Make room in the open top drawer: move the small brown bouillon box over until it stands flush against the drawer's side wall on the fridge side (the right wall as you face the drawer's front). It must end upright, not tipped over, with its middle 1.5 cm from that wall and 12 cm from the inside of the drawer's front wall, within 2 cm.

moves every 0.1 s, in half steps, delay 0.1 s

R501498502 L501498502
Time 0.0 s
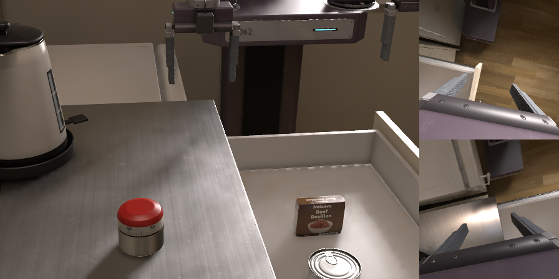C528 R499611526500600500599500514110e502515583 L611605548500600500599500514110e602509605

R511498495498500499500
R528498482494500500500
R551500467489500499500
R570502454485500498500
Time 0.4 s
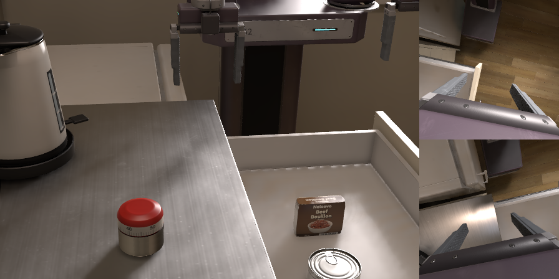C528 R503611523500600497599500514110e503515583 L611605548500600500599500514110e602509605

R582506444481500497500
R587508439479500498500
R588510434478500496500
R585516433478500496500
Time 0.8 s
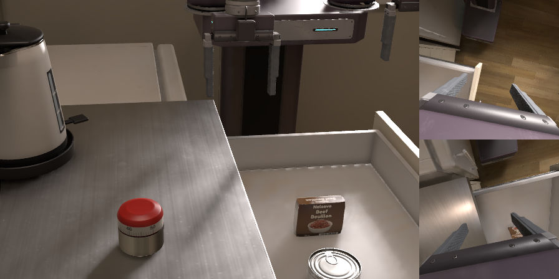C528 R521613511501599484599501514110e510518579 L611605548500600500599500514110e602509605

R583522432478498496500
R580528430478498496500
R575534427478500496500
R569542427476500496500
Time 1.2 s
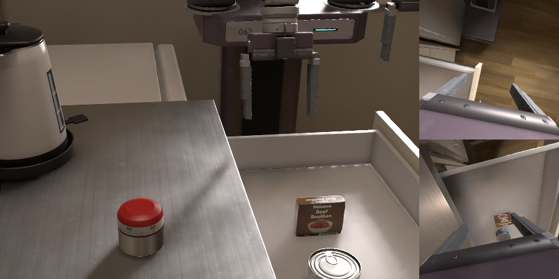C528 R538618496504595470599501514110e518526573 L611605548500600500599500514110e602509605

R561550427476500496500
R551560428478500496500
R538562434478498496500
R526560445481498497500
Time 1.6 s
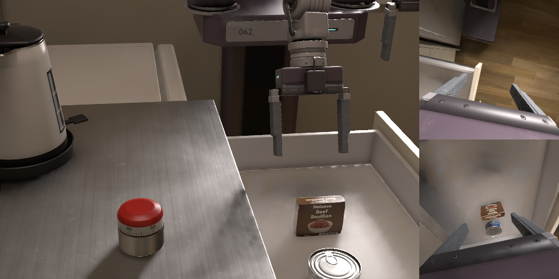C528 R550630480506590456599500514110e526540566 L611605548500600500599500514110e602509605

R516548460484500496500
R506532476489500497500
R501516487
hold
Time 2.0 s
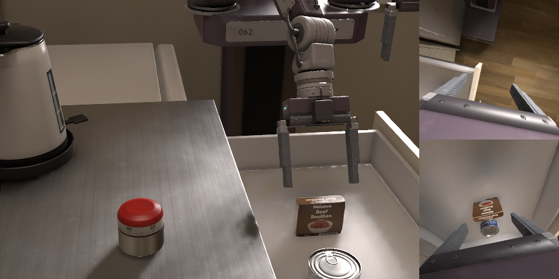C528 R554639472507585448599500514110e528552562 L611605548500600500599500514110e602509605

R498500501
hold
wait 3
R497496503
hold
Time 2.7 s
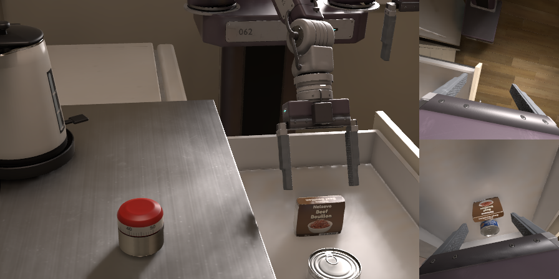C528 R554640472508585448599500514110e528553561 L611605548500600500599500514110e602509605

hold
hold
R501502502
R500504500
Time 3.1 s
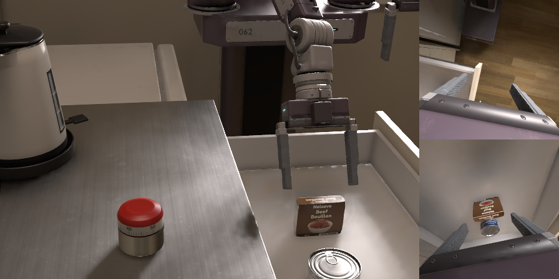C528 R553639472508585448599500514110e528553561 L611605548500600500599500514110e602509605

R499506498
R501508496498500501500
R501508496
R501508498500500500497
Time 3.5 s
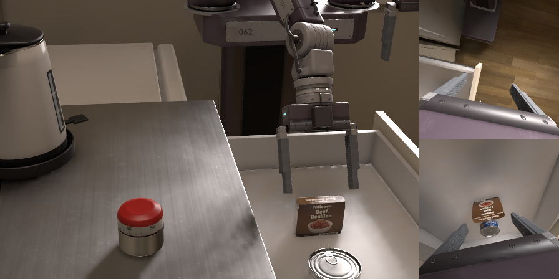C528 R554641471507585448599500514110e528555561 L611605548500600500599500514110e602509605

R499506496
R499508496
R499508496498500501497
R499508498
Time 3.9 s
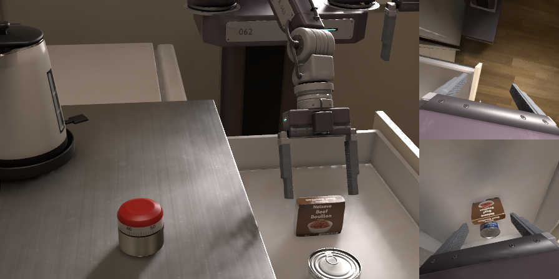C528 R554643470507585448599500514104e528558560 L611605548500600500599500514110e602509605

R501508498500500500497
R501508496
R501506496499500498497
R499508496
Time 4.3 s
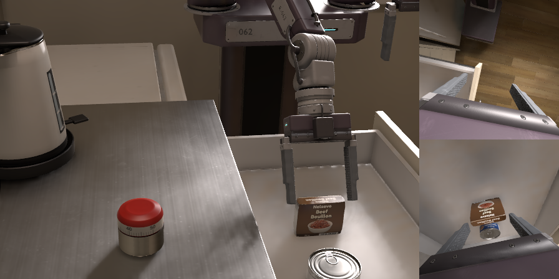C528 R554645469507585448599500514098e529562560 L611605548500600500599500514110e602509605

R499506496498500501497
R499506496
R499508498500500500500
R501508496
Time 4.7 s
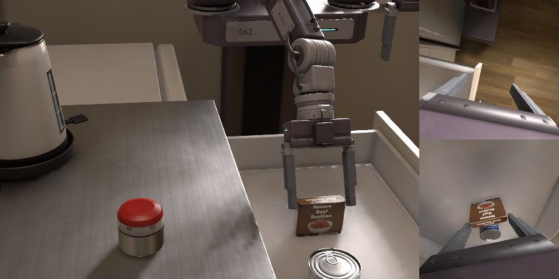C528 R554647467507585447599500514095e529565559 L611605548500600500599500514110e602509605

R499506498
hold
hold
R499498502500500500497
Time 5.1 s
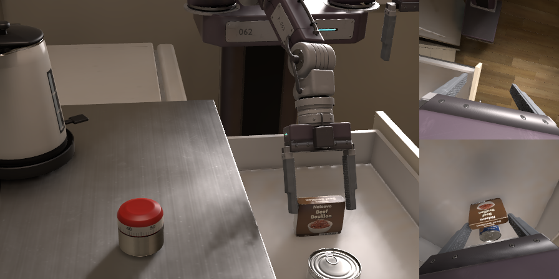C528 R554649467507585447599500514095e529568559 L611605548500600500599500514110e602509605

hold
hold
hold
hold
hold
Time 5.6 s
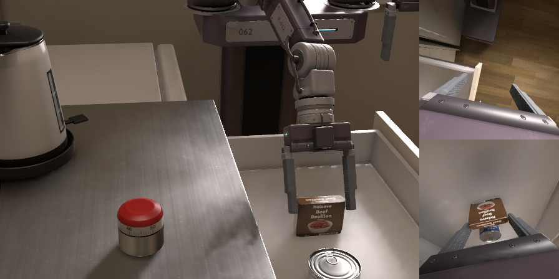C528 R554649467507585447599500514095e529568559 L611605548500600500599500514110e602509605

hold
R501496502500500500497
hold
R499498502500500500497
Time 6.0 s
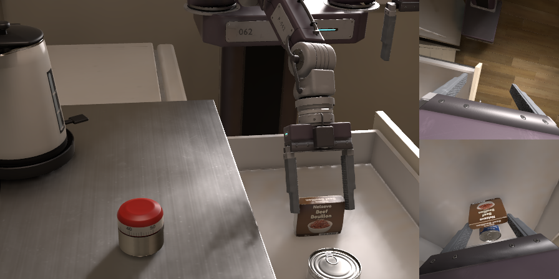C528 R554648467507585448599500514089e529568559 L611605548500600500599500514110e602509605

hold
R499498502500500500497
hold
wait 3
R501492510
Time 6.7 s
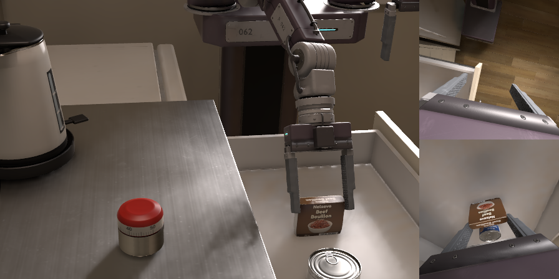C528 R554648467507585448599500514087e529569559 L611605548500600500599500514110e602509605

R502484522
R508478545
R513478569498502501500
R517484591
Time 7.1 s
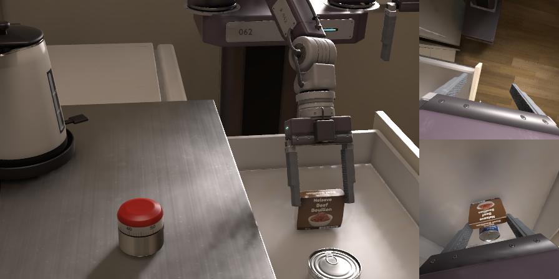C528 R555646471507585447599500514087e529559560 L611605548500600500599500514110e602509605

R521492606
R522498608
R521502606
R520506609
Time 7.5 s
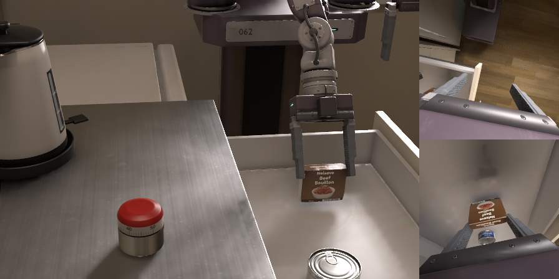C528 R560644491507584446599500513087e534542568 L611605548500600500599500514110e602509605

R518510611
R518512603
R516512587
R509512562
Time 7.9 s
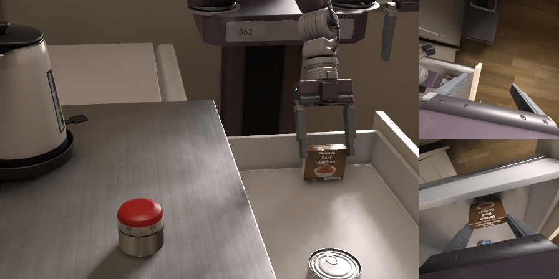C528 R564646514507584447599500514087e540534577 L611605548500600500599500514110e602509605

R505508540
R501504520
hold
hold
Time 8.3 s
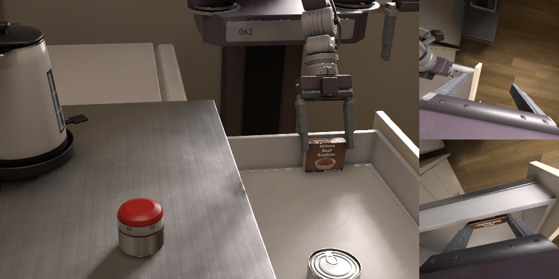C528 R566648523507585447599501513087e543533581 L611605548500600500599500514110e602509605

hold
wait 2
R499500504
R498500509
R497500511
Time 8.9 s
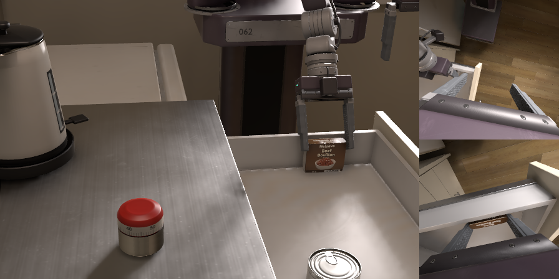C528 R566648523507585447599501513087e543533581 L611605548500600500599500514110e602509605

R497498513
R497498513
R497498513
R495498514
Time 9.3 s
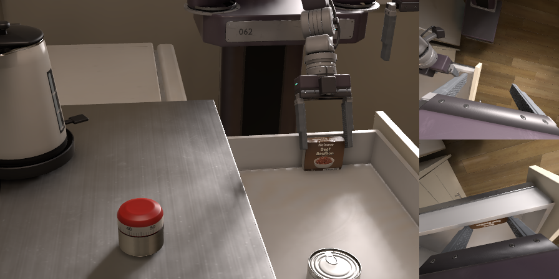C528 R566648525507585447599501513087e544532581 L611605548500600500599500514110e602509605

R498498501
hold
R498498501
hold
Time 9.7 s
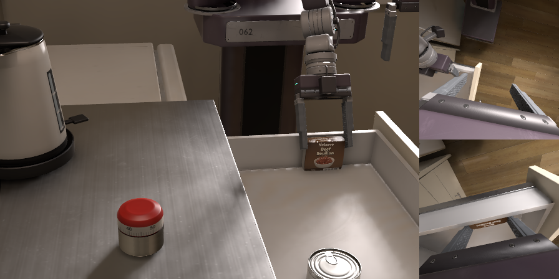C528 R566648525507585447599501513087e544532582 L611605548500600500599500514110e602509605

hold
hold
R498500501
R500502500
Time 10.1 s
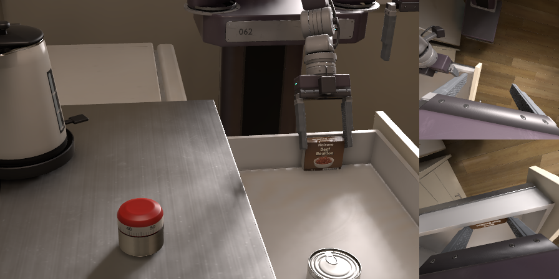C528 R566648526507585447599501513087e544532581 L611605548500600500599500514110e602509605

hold
hold
hold
R498500501500500500523
hold
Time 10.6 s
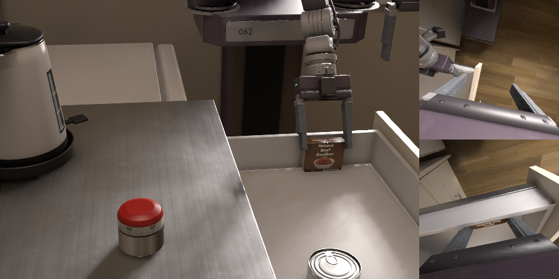C528 R566648525507585447599501513087e544533581 L611605548500600500599500514110e602509605

hold
hold
R497488505
R497472513
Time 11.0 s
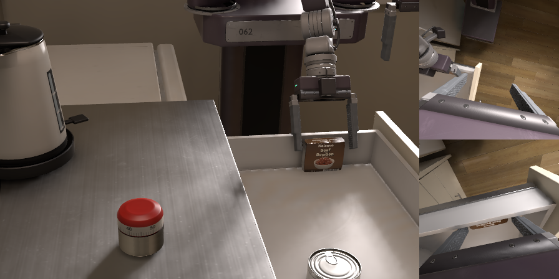C528 R566648525506585447599501513110e544533581 L611605548500600500599500514110e602509605

R498450521
R495430528
R493420533
R493420533
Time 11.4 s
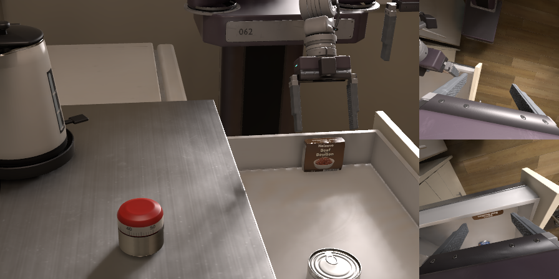C528 R565637530507585447599500513110e541525587 L611605548500600500599500514110e602509605

R493432529
R496450522
R495468514
hold
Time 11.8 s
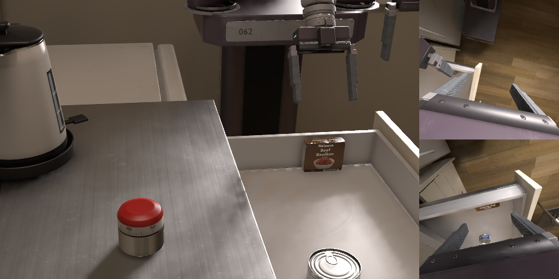C528 R565624535507585447599500513110e534514596 L611605548500600500599500514110e602509605

R499496502
hold
hold
hold
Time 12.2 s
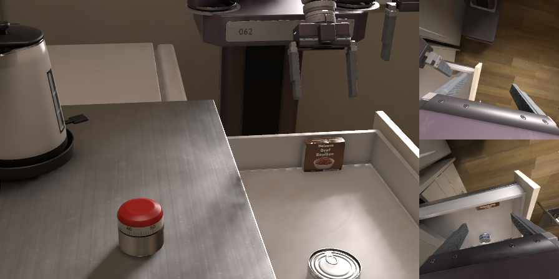C528 R564623535507585447599501513110e533513597 L611605548500600500599500514110e602509605

hold
hold
hold
hold
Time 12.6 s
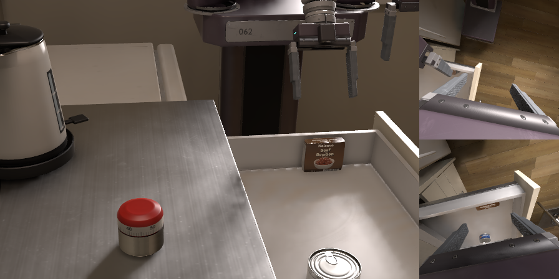C528 R564623535507585447599501513110e534513597 L611605548500600500599500514110e602509605

hold
hold
hold
hold
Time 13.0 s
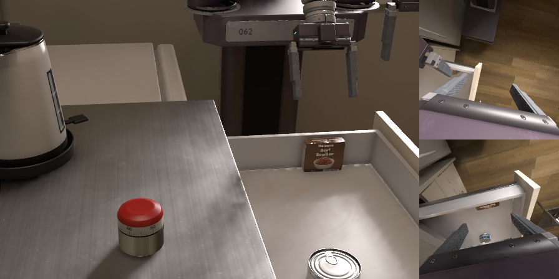C528 R564623535507585447599501513110e534513597 L611605548500600500599500514110e602509605

done
